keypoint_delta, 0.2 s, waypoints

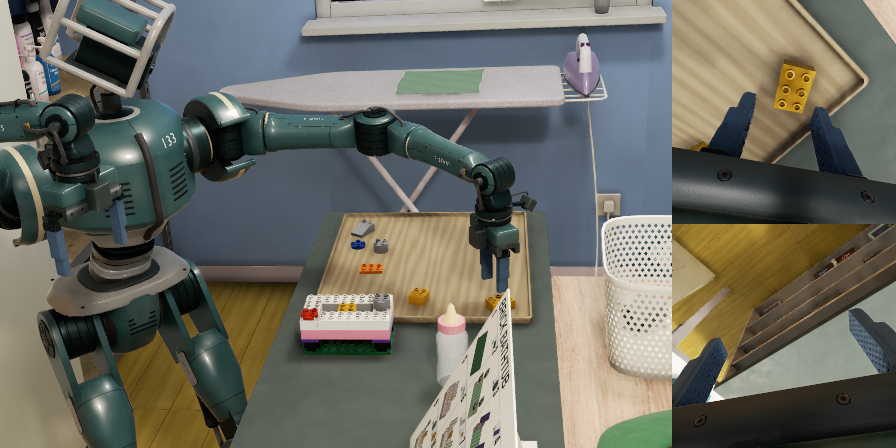R -413 619 1383, 0 100 -1, 52 1 85, 110. L 236 879 1713, 0 100 0, 34 0 -94, 50. Base. Camera 945, -3 40 92, 100 7 0

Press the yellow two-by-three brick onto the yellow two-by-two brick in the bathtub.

R500500500499500500500500500 L501523499500500500500500500 B500500500
